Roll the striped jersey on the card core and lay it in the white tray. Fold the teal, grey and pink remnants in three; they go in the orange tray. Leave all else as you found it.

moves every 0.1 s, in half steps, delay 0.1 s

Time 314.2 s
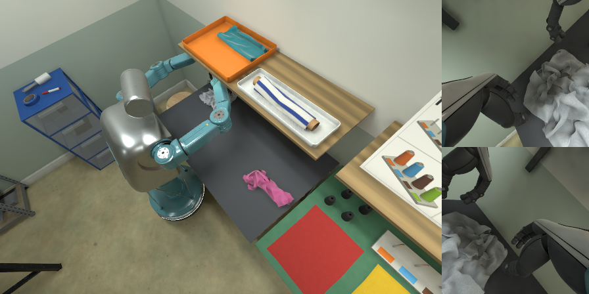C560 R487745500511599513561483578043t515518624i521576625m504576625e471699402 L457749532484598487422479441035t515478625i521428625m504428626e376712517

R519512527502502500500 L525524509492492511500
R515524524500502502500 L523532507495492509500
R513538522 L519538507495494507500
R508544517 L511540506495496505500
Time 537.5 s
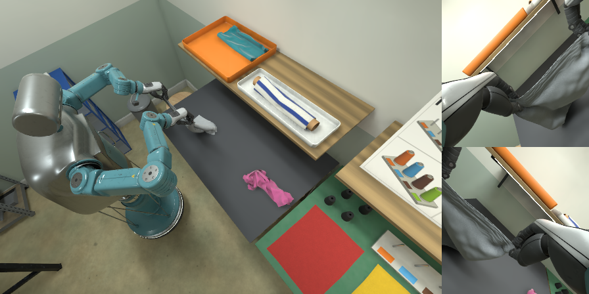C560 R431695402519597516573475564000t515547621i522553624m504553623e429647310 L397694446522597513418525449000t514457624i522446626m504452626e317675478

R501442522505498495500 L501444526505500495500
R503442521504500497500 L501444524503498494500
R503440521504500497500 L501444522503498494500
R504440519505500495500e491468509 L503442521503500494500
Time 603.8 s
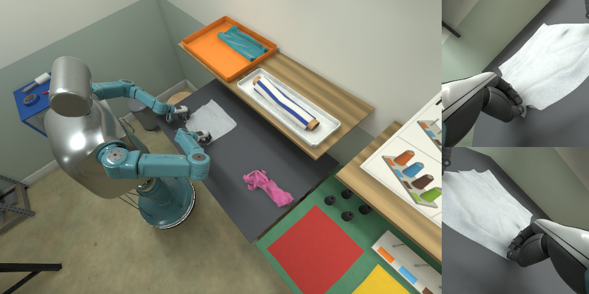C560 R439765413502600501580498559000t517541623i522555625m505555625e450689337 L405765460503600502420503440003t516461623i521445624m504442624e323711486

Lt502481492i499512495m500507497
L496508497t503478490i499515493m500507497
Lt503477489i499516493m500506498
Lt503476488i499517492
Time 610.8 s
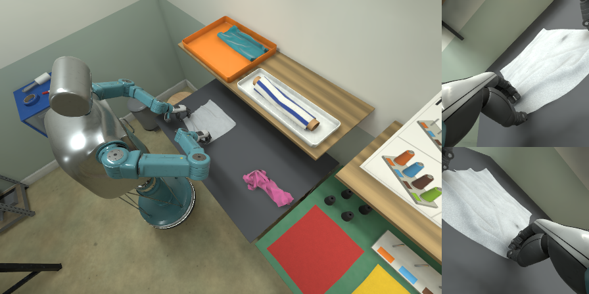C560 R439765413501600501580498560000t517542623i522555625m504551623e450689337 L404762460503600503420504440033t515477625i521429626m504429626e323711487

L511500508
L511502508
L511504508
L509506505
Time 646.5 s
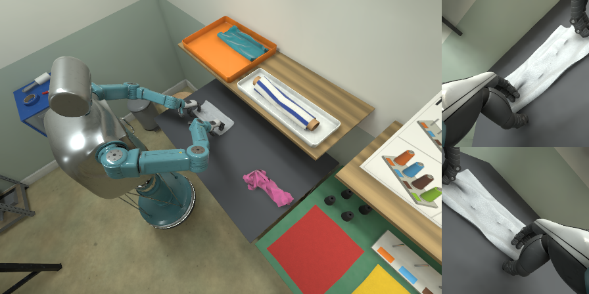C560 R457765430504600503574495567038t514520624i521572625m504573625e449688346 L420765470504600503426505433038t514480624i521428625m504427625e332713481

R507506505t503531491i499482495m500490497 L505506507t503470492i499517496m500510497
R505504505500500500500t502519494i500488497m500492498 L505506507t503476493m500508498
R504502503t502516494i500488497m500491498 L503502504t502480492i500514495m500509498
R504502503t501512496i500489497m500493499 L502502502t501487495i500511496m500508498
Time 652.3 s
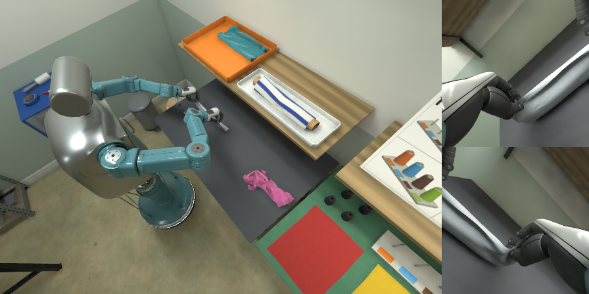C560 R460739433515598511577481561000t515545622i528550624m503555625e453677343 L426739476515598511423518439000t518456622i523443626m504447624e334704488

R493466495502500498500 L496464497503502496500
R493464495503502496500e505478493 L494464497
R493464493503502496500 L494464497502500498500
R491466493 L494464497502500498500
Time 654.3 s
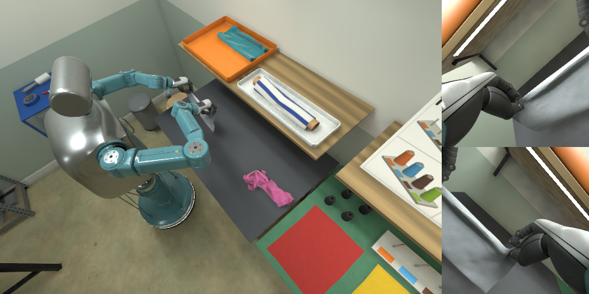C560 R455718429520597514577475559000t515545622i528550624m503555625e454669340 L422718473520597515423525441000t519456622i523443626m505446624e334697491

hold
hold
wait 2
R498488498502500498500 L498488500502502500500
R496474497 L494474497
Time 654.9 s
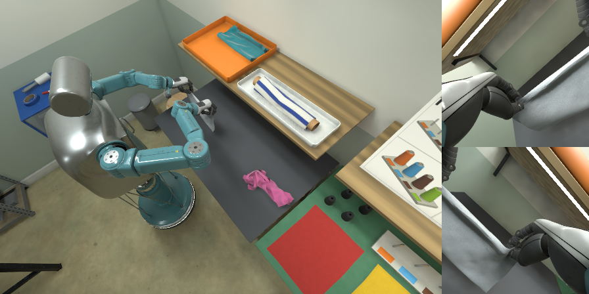C560 R455717429520597515577475558000t515545622i528550624m503555625e454668339 L422717473520597515423525442000t519456622i523443626m505446624e335697492

R493458495 L491460495502500498500
R489448494500500498500e503468494 L489448494
R489438492e501462496 L489438494500500498500
R487432492502500498500e499462496 L487432494502500498500
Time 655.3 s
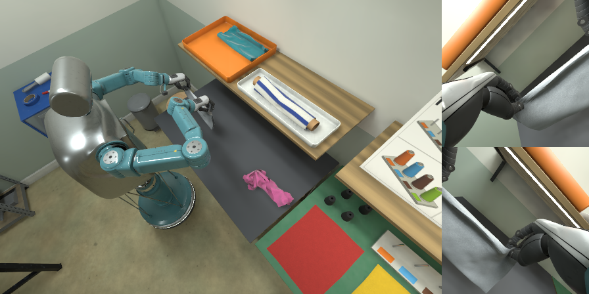C560 R453707428521596516577473558000t515545622i528550624m503555625e454663339 L420707472522596516423527442000t519456622i523443626m505446624e337693493

R487428492503500496500 L487428492502500498500
R487428492 L487428492502500498500
R489428492500500498500 L487428494502500498500
R487428494502500498500 L487428494502500498500e517456506
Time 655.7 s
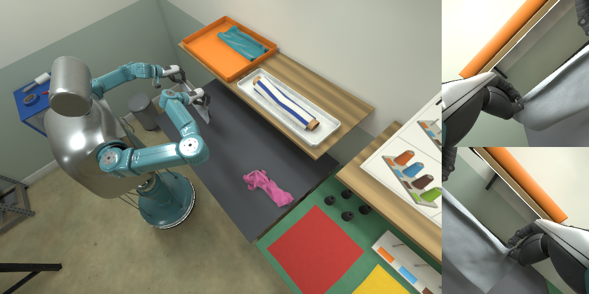C560 R450691426523596517576471558000t515545622i528550624m503555625e454655338 L417691471523596518423529443000t519456622i523443626m505446624e340686493

R487428492503500496500 L487428492502500498500e513438512
R489428492 L487428494502500498500e506424515
R489428494 L489428494e500416514
R489428494 L488428496e497412510
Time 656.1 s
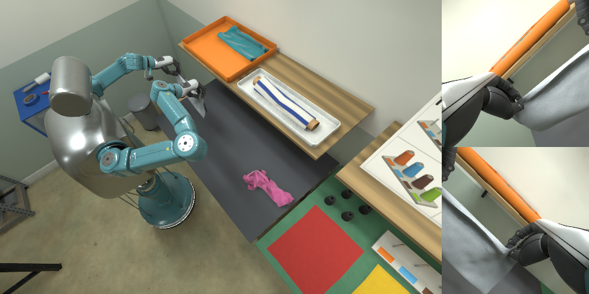C560 R448676425525595519576469557000t515545622i528550624m503555625e453648338 L415676469524595519424531443000t519456622i523443626m505447624e342671496

R489428494 L488428496e491416509
R489428494 L489428494e487416504
R489426494 L489426494e486416498
R489428494 L488426496e480420497
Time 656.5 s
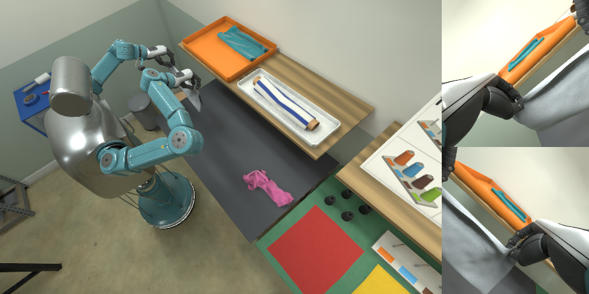C560 R445660424525595519576469557000t515545622i528550624m503555625e450639338 L412660468524595519424531443000t519456622i523443626m505447624e340653497

R488428496e496480503 L488428496e475420493
R490428497e483460504 L490428497e473422488
R490434497 L492434497e476432487
R491440495 L491440495e477446489
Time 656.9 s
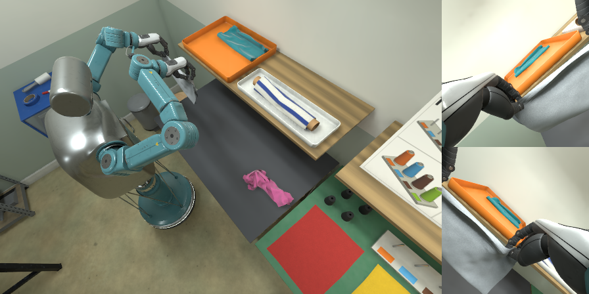C560 R443646423525595519576469557000t515545622i528550624m503555625e447631339 L410646467524595519424531443000t519456622i523443626m505447624e335637494

R494454497 L492454497e482456487
R498468500 L496466499e487472492
R498482500 L500482500e495486495
L500494500
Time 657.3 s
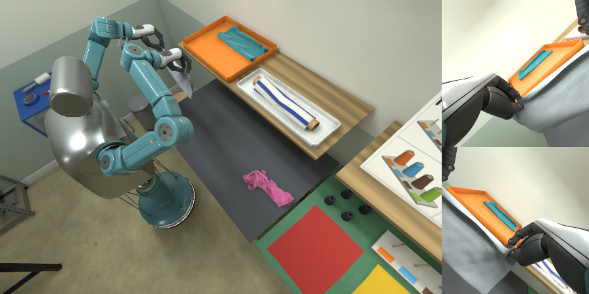C560 R442638422525595519576469557000t515545622i528550624m503555625e445628340 L409638467524595519424531443000t519456622i523443626m505447624e333630492

hold
hold
hold
hold
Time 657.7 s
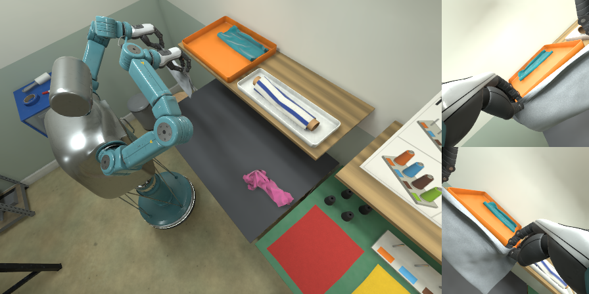C560 R442638422525595519576469557000t515545622i528550624m503555625e445628340 L409638467524595519424531443000t519456622i523443626m505447624e332630492

hold
B505500500
B518500500
B534499500
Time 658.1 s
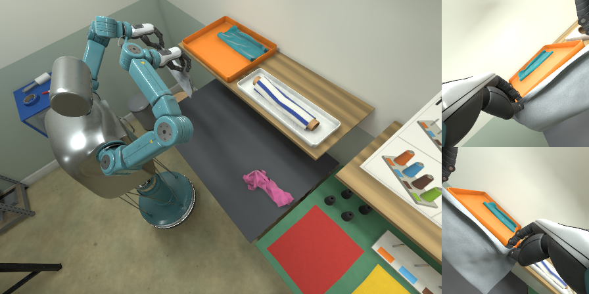C560 R444637423525595519576469557000t515545622i528550624m503555625e448628342 L411638468525595519424531443000t519456622i523443626m505447624e335630494

B544499500
B547499500
B541499500
B528499500
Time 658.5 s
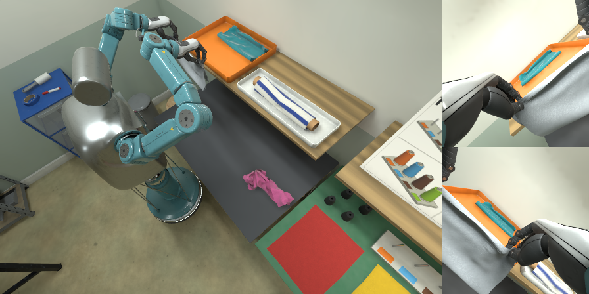C560 R461638436525595518576469557000t515545622i528550624m503555625e463628353 L428638480524595519424530443000t519456622i523443626m505447624e351630505

B512500500
hold
hold
hold
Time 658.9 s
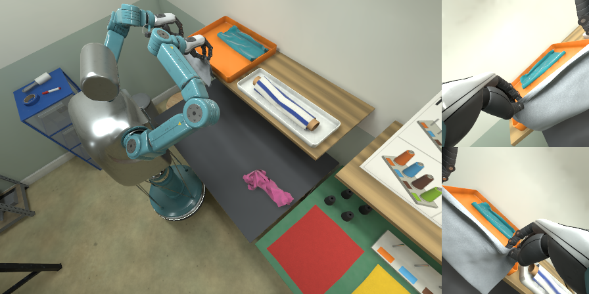C560 R462638437525595519576469557000t515545622i528550624m503555625e466628355 L429638481524595519424531443000t519456622i523443626m505447624e353630507

hold
hold
hold
hold
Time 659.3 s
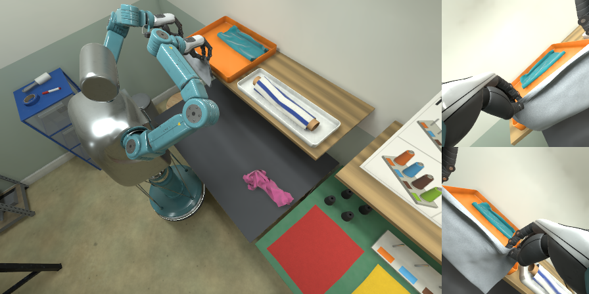C560 R463638437525595519576469557000t515545622i528550624m503555625e466628355 L430638481524595519424531443000t519456622i523443626m505447624e353630507

hold
hold
hold
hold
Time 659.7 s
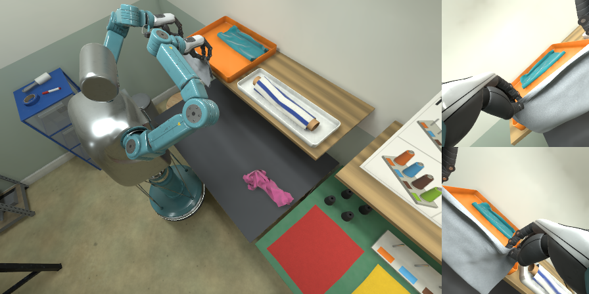C560 R463638437525595519576469557000t515545622i528550624m503555625e466628355 L430638482524595519424531443000t519456622i523443626m505447624e353630507

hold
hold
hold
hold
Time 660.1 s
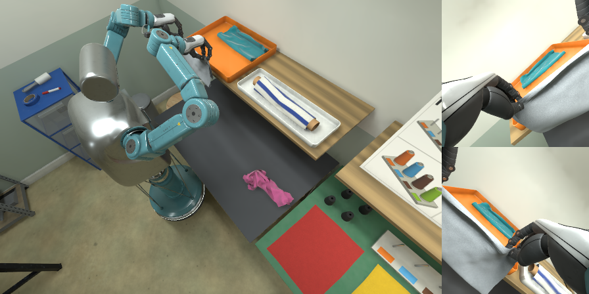C560 R463638437525595519576469557000t515545622i528550624m503555625e466628355 L430638482524595519424531443000t519456622i523443626m505447624e353630507

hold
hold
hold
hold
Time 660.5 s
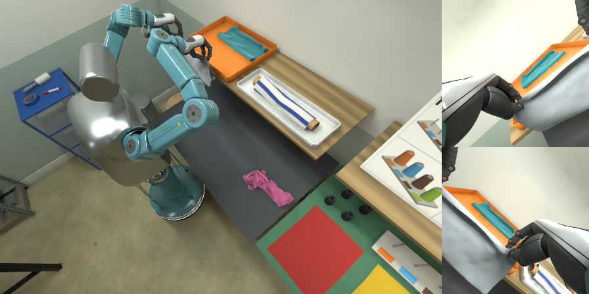C560 R463638437525595519576469557000t515545622i528550624m503555625e466628355 L430638482524595519424531443000t519456622i523443626m505447624e353630507

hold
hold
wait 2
R504500503 L504500503
R509502507 L507502507
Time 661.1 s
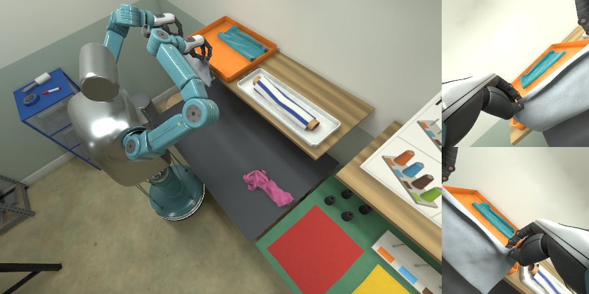C560 R463638437525595519576469557000t515545622i528550624m503555625e466628355 L430638482524595519424531443000t519456622i523443626m505447624e353630507

R515504510500500502500 L513504510500500502500
R518504513 L518504515
R520504515498500502500 L522506515498500502500
R522506515 L522508517
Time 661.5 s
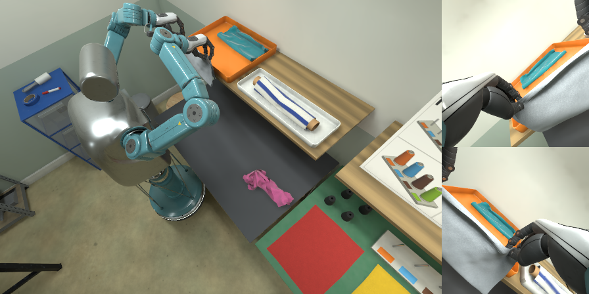C560 R466639440524595518576470558000t515545622i528550624m503555625e466629356 L433639484523595518423530443000t519456622i523443626m505447624e355631507

R524508517500500502500 L522508519498500502500
R524508517500500502500 L522508517
R524508515498500502500 L522508515
R522510515 L522508517498500502500
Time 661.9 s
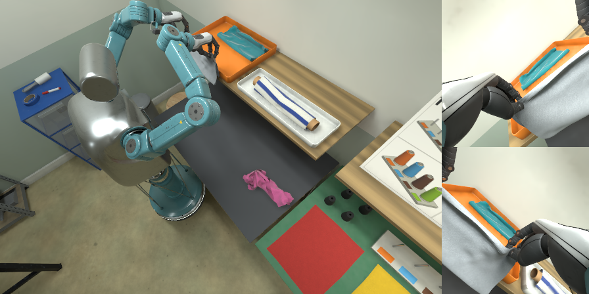C560 R471640443522596517577472558000t515545622i528550624m503555625e467630359 L438641487522596517423528443000t519456622i523443626m505447624e357633507

R522510517500500502500 L522510517
R524510517 L522510517
R524510515500500502500 L522510517500498502500
R522510515498500502500 L520510517
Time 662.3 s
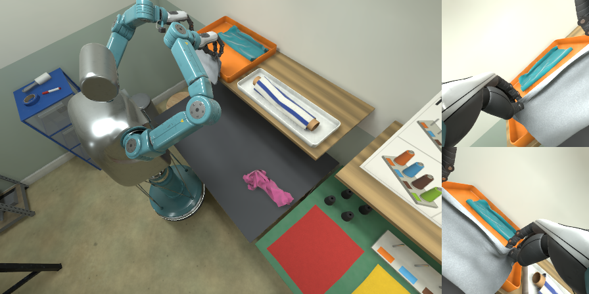C560 R476643447521596516577474558000t515545622i528550624m503555625e467632361 L442643491521596516423526442000t519456622i523443626m505447624e359635507

R520512515 L520512515498500502500
R520514515498500502500 L520514515
R522514515 L520514515498500502500
R522514515500500502500 L522514515
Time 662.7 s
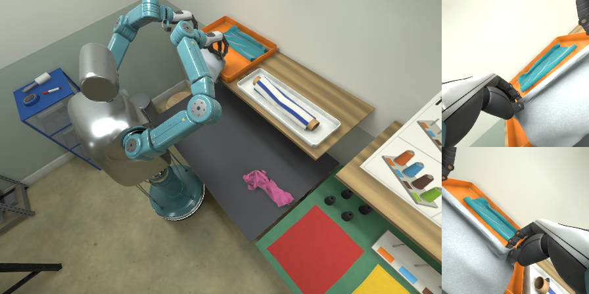C560 R480645450519597514577476558000t515545622i528550624m503555625e467634363 L446645494519597514423524442000t519456622i523443626m505447624e361636506

R520516513500500502500e499500506 L522516515500500502500
R520518515497500504500e499502508 L520516515499500504500
R520516515 L518516515498500502500
R520516515500500502500 L520516515498500502500
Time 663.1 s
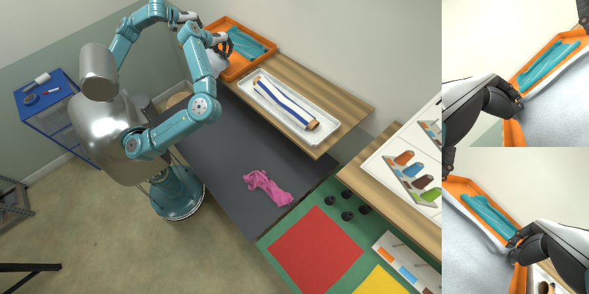C560 R484649453517598513578478559000t515545622i528550624m503555625e467635366 L451648497517598513422522441000t519456622i523443626m505447624e363638506

R520516515500500502500 L520518517
R520514513498500502500 L520516515498500502500e509500495
R520514515498500502500 L520514515
R520514515 L520512515500500502500
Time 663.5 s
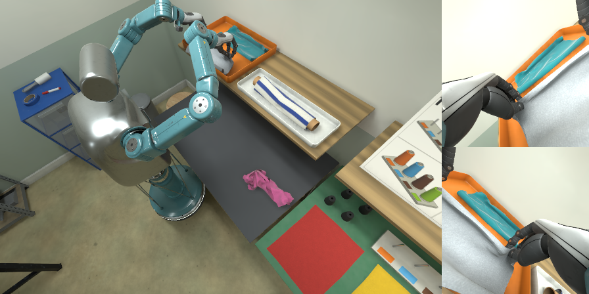C560 R488652456516598512578480559000t515545622i528550624m503555625e467637368 L455652501516598512422520441000t519456622i523443626m505447624e365639505

R522516515500500502500 L520516515500500502500
R522516513500500502500 L520516515498500502500
R520514515498500502500 L520514517498500502500
R520514515498500502500 L520514515
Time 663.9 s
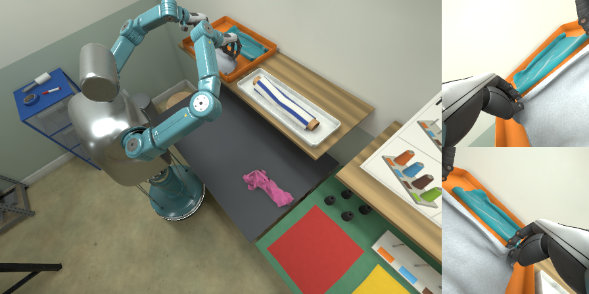C560 R493655460514598511579482559000t515545622i528550624m503555625e467639372 L459655504514598510422518441000t519456622i523443626m505447624e368641504

R520516515498500502500 L520514515500500502500
R520516513498500502500 L520516515497500504500
R520514513 L520514515
R518512513500500502500 L518512513498500502500
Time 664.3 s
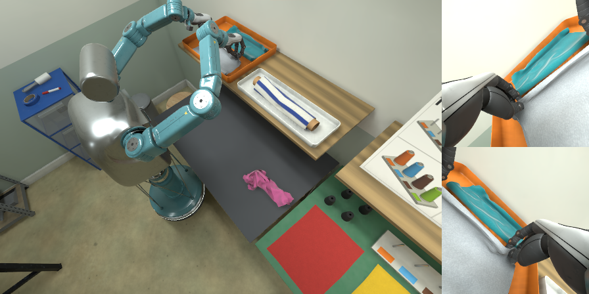C560 R497658463513599509579485559000t515545622i528550624m503555625e466640375 L463658507512599509421515440000t519456622i523443626m505447624e372642502

R513508510500500502500 L513510510
R509506507500500502500 L509506507500500502500
hold
L502500500
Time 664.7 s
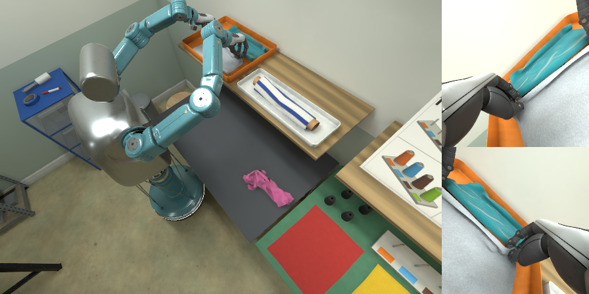C560 R499660465511599509579486560000t515545622i528550624m503555625e465641378 L466660509511599508421514440000t519456622i523443626m505447624e374642500

hold
hold
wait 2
R504498501500500498500t503522489i492488494m501491495 L501500504503502496500t500478489i496520491m499508496
R506496503503500494500t502510496i493495498m501495498 L505498507505502493500t499490496i497512495m499503498
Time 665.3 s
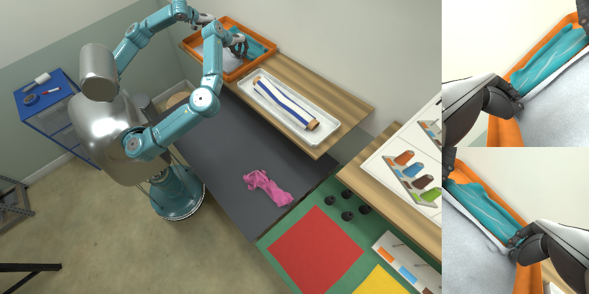C560 R499660465511599509579486560000t515545622i528551624m503555625e465641378 L466660509511599509421514440000t519456622i523443626m505447624e374643501

R505496505508500489500t501493501i495506500m501504500 L505498507508500489500t497506501i498500499m499495500
R506498503510500485500t502490503i498505501m501502501 L505496505510498485500t497509502i498499500m500495501
R506498503510502485500t502484502i498510500m501508500 L504496503510500485500t497516502i499492500m501489501
R504496503512500485500t501485501i499511500m500509500e508500483 L504496503510500485500t498515501i499490500
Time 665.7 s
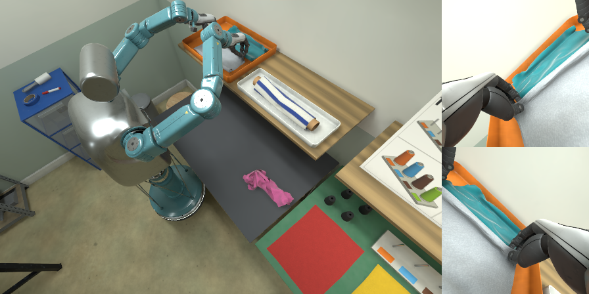C560 R501659466520597514578476558004t515539624i522557625m504558625e467642375 L468659510520597515423525442005t516462623i521442625m504442625e371644503

R502498502510500487500t500491500i499507500m500507500 L502498502508500487500t499508501i500493500m500494500
R502498500507500491500t500497500i500503500 L502500500507500491500t500502500i500498500
R503500504505500495500 L506500503505500495500
R509500507503500496500 L509500507503500496500
